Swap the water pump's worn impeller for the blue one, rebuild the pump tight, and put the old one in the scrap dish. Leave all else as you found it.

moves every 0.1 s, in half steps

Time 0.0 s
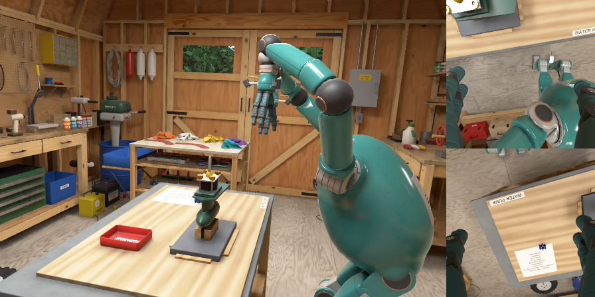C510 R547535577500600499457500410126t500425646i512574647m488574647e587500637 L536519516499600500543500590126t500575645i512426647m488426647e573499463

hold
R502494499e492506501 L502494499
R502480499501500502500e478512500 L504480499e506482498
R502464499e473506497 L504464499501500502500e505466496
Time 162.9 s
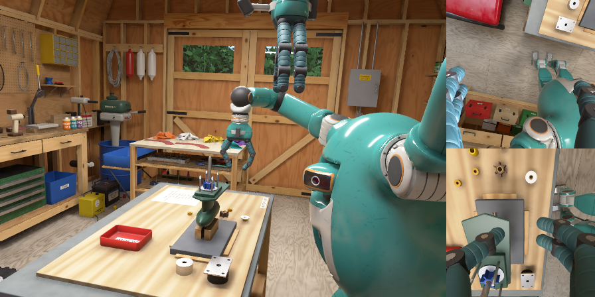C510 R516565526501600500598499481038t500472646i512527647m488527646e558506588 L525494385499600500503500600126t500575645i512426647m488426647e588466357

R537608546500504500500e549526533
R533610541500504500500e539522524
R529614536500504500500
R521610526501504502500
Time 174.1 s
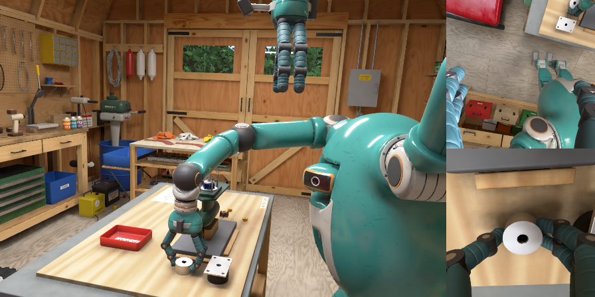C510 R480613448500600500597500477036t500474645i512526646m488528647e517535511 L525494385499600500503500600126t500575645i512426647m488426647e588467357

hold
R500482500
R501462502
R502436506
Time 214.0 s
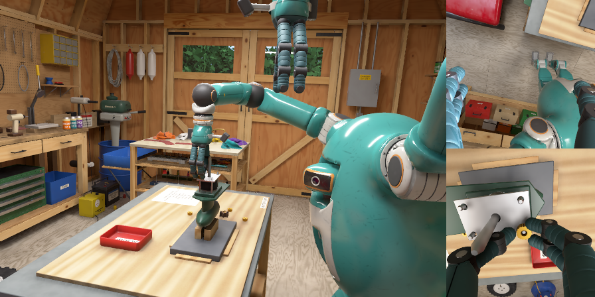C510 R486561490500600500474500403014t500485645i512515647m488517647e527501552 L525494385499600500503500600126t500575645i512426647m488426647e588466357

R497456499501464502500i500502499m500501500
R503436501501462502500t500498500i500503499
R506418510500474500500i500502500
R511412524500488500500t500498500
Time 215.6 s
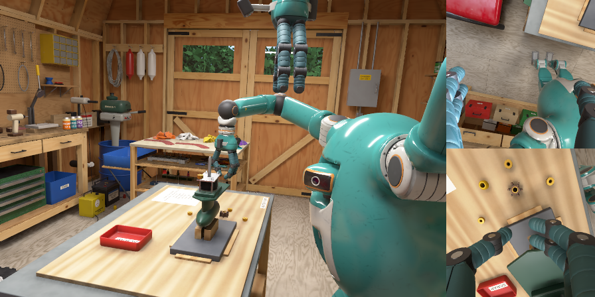C510 R505577541500600500584500446020t500481645i512518647m488518647e560510591 L525494385499600500503500600126t500575645i512426647m488426647e588467357

R527594571501450502500
R526596567501458502500
R524594562502472499500
R518588553500484500500
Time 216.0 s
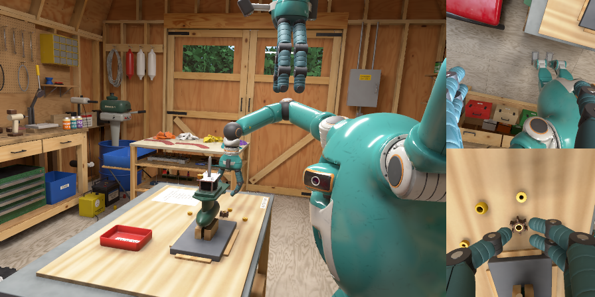C510 R511598555500600500596500473020t500481645i512518647m488518647e569515596 L526494385499600500503500600126t500575645i512426647m488426647e588466357

R512568536
R509548522
R504524509
hold
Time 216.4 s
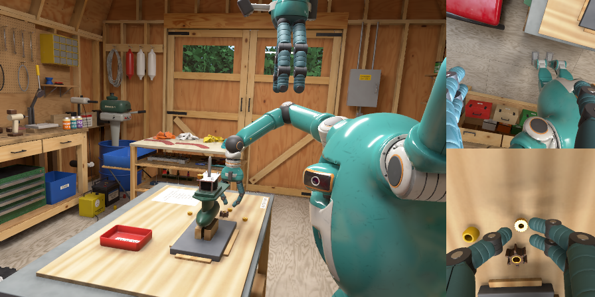C510 R513609561500600500597500476020t500481645i512518647m488518647e571518597 L525494385499600500503500600126t500575645i512426647m488426647e588467357

R500500500
hold
R500502500
R497510499502498499500
R496522500
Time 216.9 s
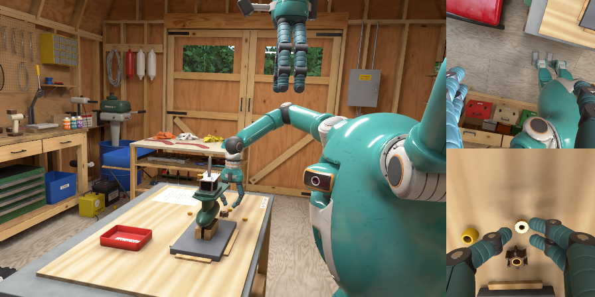C510 R512610561500600500597500477020t500481645i512518647m488518647e570519597 L526494385499600500503500600126t500575645i512426647m488426647e588466357

R497526499
R497524499
R500514500
hold
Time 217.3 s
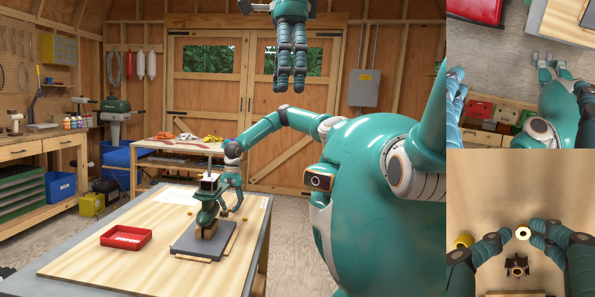C510 R512615561500600501597500477020t500481645i512518647m488518647e568521597 L525494385499600500503501600126t500575645i512426647m488426647e588466357

R500500500
hold
Rt500503500i500496500m500496500
Rt500504500i500495500m500495500
R498502501t500504500i500495500m500495500
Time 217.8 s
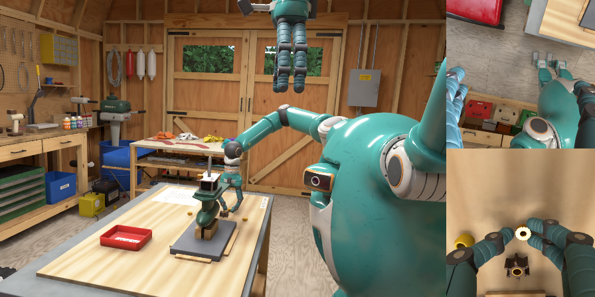C510 R512615561500600501597500477014t500484645i512514647m488515647e568521597 L525494385499600500503500600126t500575645i512426647m488426647e588466357

R498502501498500501500t500504500i500495500m500495500
Rt500504500i500495500m500495500
Rt500499500i500494500m500499500
Ri500496499
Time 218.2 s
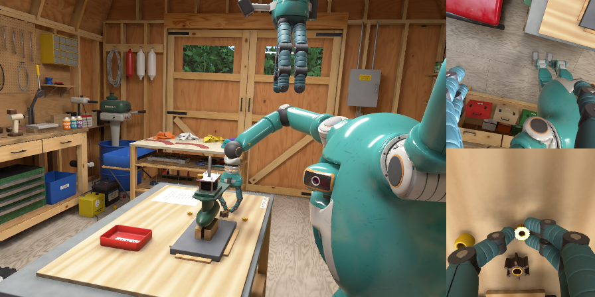C510 R512614561500600500597500477011t500484646i512513648m488513647e568521597 L526494385499600500503500600126t500575645i512426647m488426647e588466357

Rt500505498i500496498m500495498
Rt500510496i500494497m500493497
R500498500t500512496i500493497m500492497
R500480500m500492497
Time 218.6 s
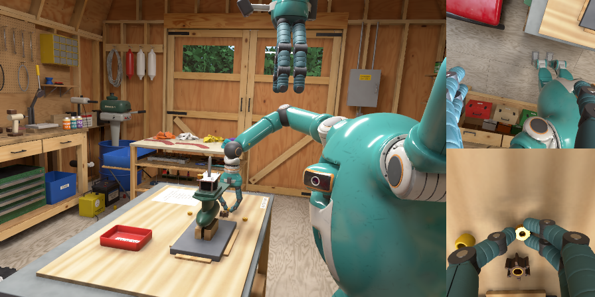C510 R512614561500600500597500477008t500487645i512511647m488512647e568521597 L525494385499600500503501600126t500575645i512426647m488426647e588466357

R500458496i500492497m500491497
R495432482e505468496
R492416469t500510496e497468493
R489406455
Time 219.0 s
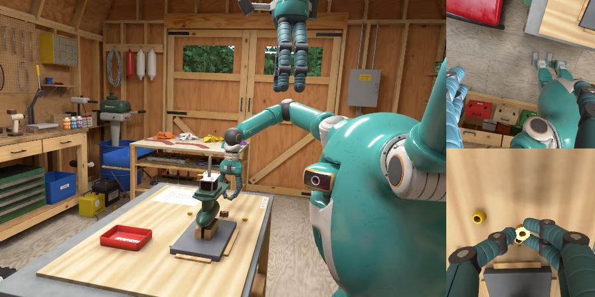C510 R511599556499600500597501477007t500487645i512511647m488511647e570515596 L526494385499600500503500600126t500575645i512426647m488426647e588466357

R489408444501498497500
R486406435499496498500
R484412431499496498500
R483416427500496500500
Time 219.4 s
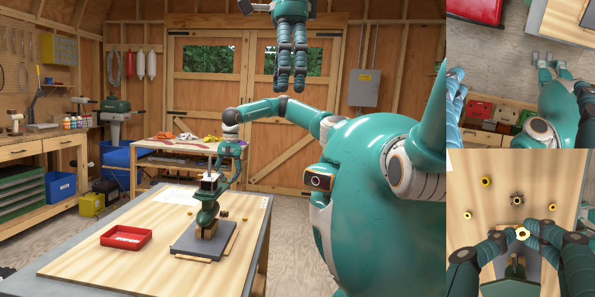C510 R508579542500600500598500479007t500487645i512511647m488511647e564511593 L525494385499600499503501600126t500575645i512426647m488426647e588466357

R481418424500496500500
R481422422499496498500e442474460
R480424420499496498500
R479426418
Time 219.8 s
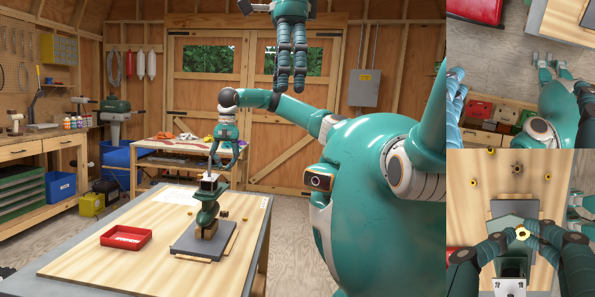C510 R504561525500600500598500482007t500487645i512511647m488511647e552506585 L525494385499600499503501600126t500575645i512426647m488426647e588466357

R480430415500498500500
R480440415
R481452424500498500500
R484474442
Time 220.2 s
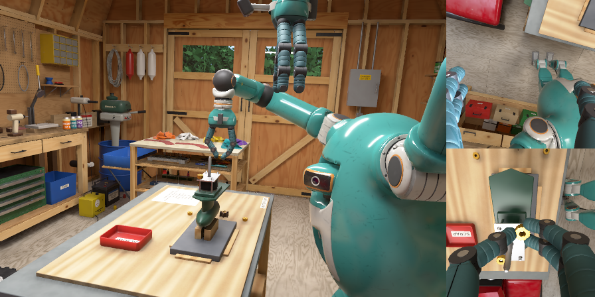C510 R500549507500600500599500483007t500487645i512511647m488511647e540501572 L525494385499600499503501600126t500575645i512426647m488426647e588466357

R490494463
R495502482
hold
R500500500
hold
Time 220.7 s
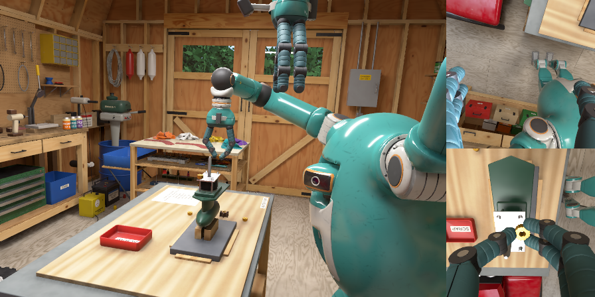C510 R499549504500600500599500483007t500487645i512511647m488511647e537500568 L525494385499600500503501600126t500575645i512426647m488426647e588466357

R500504500
R498520501
R497538499
R497542499e497512503
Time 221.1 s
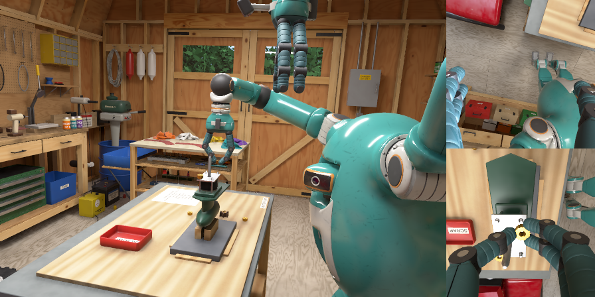C510 R499555504500600500599500483007t500487645i512511647m488511647e536502568 L525494385499600500503500600126t500575645i512426647m488426647e588466357

R497538499498500501500e499510503
R498526501
R500518500
R500516500
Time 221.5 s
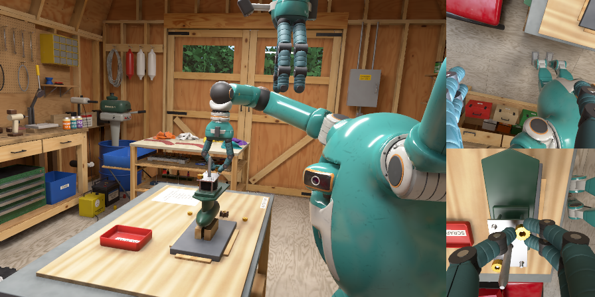C510 R498560503500600499599500483007t500487645i512511647m488511647e536504569 L526494385499600500503500600126t500575645i512426647m488426647e588466357

R500514500500502500500
R498508501500514500500
R498502501500530500500
R500500500500560500500
